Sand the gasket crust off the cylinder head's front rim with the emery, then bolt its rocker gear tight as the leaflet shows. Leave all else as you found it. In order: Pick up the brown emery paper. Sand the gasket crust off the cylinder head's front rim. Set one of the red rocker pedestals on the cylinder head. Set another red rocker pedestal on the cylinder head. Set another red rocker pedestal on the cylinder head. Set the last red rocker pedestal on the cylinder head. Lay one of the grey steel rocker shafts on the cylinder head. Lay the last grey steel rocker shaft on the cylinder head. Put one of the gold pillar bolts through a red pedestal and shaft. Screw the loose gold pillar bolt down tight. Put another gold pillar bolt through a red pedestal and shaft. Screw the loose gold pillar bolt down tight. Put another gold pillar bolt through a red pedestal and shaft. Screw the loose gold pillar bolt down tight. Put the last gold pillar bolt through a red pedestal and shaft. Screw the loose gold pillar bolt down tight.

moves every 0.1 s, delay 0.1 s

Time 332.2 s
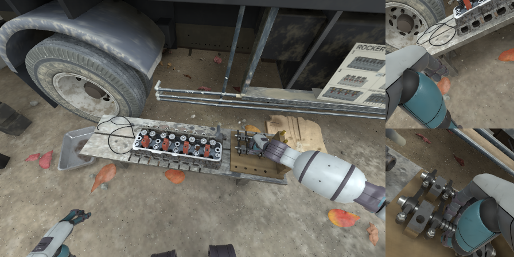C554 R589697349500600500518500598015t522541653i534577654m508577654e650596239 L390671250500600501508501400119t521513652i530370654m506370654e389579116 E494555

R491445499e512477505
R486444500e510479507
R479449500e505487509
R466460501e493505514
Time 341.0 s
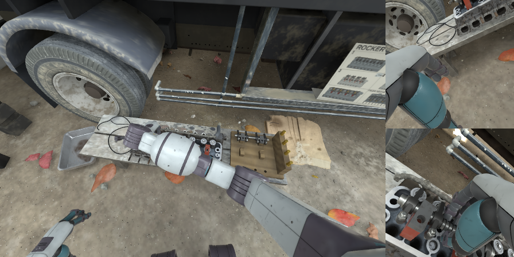C554 R447675358505600501517498599015t521541653i534577654m508577655e546631283 L390671251500600501508501400119t521513652i530370654m506370654e390579116 E494555

R500502500
hold
R500497500
hold
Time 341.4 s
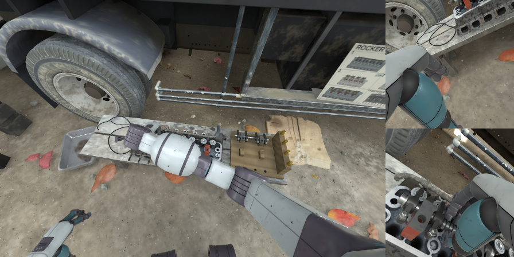C554 R446676358504600501517498599015t521541653i534577654m508577655e545631283 L390671251500600501508501400119t521513652i530370654m506370654e390579116 E494555

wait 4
R500500500t501520493i498489496m500489495
Rt500502500i500499500m500499500
Rt500499500i500501500m500501500
hold
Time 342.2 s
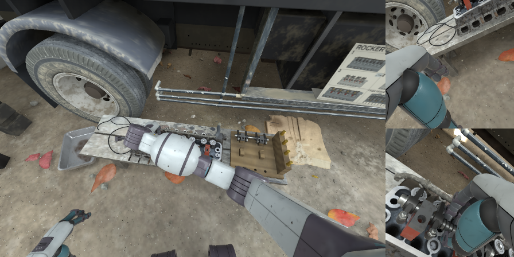C554 R447676358504600501517498599016t521540653i533577654m509577655e545631283 L390671251500600501508501400119t521513652i530370654m506370654e390579116 E494555

Rt500500499i500501500m500501500
Ri500501500
Rt500497500i500504500m500504500
Rt500496500i500504500
Ri500503500
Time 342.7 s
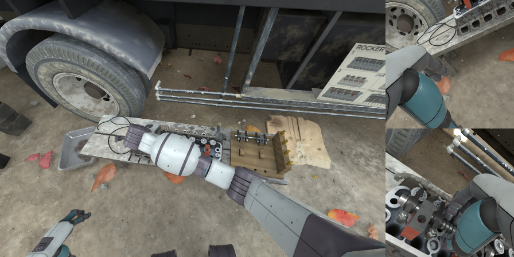C554 R447676358505600501517498599021t521538653i534580654m508580655e545631283 L390671251500600501508501400119t521513652i530370654m506370654e390579116 E494555

Ri500501500m500500499
R500496500i500499500
R500488500
R502477500
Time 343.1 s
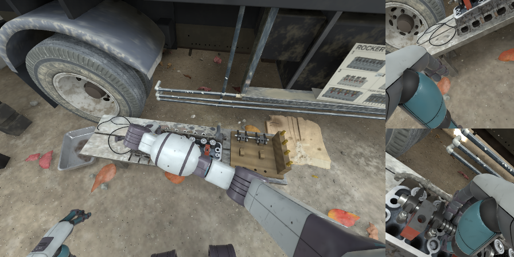C554 R447675358505600501517498599027t521535653i534583654m508582654e545631283 L390671251500600501508501400119t521513652i530370654m506370654e390579116 E494555

R505467500m501500500
R515467502t500496500i500503500m501504500e514495509
R533477505e530497506
R548489507499500500500e543500500
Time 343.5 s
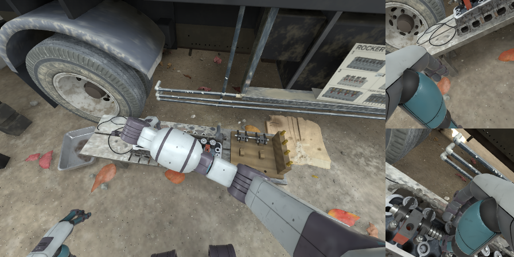C554 R449663358504600502516498599028t521534653i534582654m509582654e548630285 L390671251500600501508501400119t521513652i530370654m506370654e390579116 E494555

R554497507e548501495
R555499507e549500493
R555500507e549499492
R555500508500501501500e548497491
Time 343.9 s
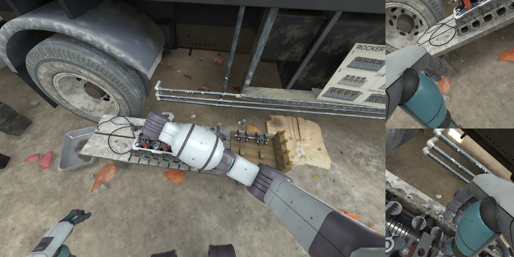C554 R470661361504600501516498599034t521531653i534585654m509586654e566630284 L390671251500600501508501400119t521513652i530370654m506370654e389579116 E494555

R555500507e548495490
R555500507e547493489
R554500507e546491489
R555500507e545489487
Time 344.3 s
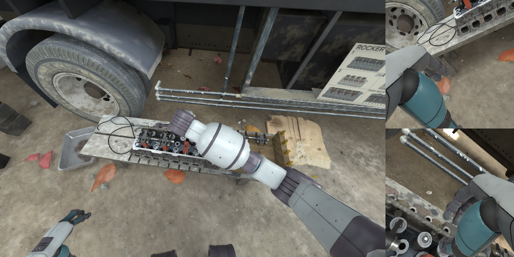C554 R493660363503600501517498599034t521531653i534585654m509586654e587628279 L390671251500600501508501400119t521513652i530370654m506370654e390579116 E494555

R555500507499500501500e545488486
R555500507e544486486
R555500507e543484486
R555500507e541483485
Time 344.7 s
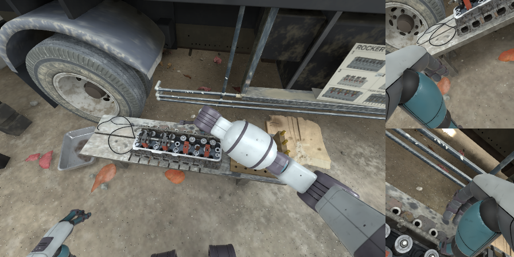C554 R516661366502600500517499599034t521531653i534585654m509586654e605623273 L390671251500600501508501400119t521513652i530370654m506370654e390579116 E494555

R554499507e540481484
R554500507500501501500e539480484
R555500508e538478484
R555501507e536477483
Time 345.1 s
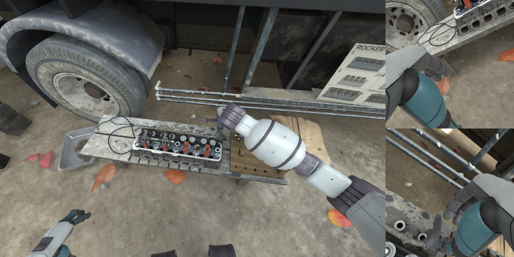C554 R539661368501600500517499599034t521531653i534585654m509586654e622615266 L390671251500600501508501400119t521513652i530370654m506370654e390579116 E494555

R555499507e534476483
R555499507e532475484
R554501506500500501500e531475484
R553506507e527477485
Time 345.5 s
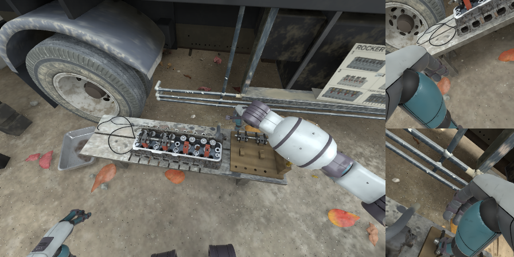C554 R562661371501600500518500598034t521531653i534585654m509586654e636605259 L390671251500600501508501400119t521513652i530370654m506370654e390579116 E494555

R550517506e521482485
R543528505e513489487
R535539503
R526543502
